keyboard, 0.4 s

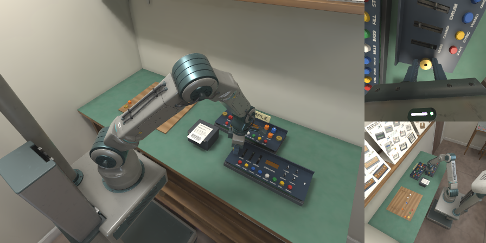R 201 760 597, 0 100 0, -30 0 -95, 31. Base. Camera 820, -4 69 72, 100 6 0

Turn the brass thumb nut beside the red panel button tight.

> x31
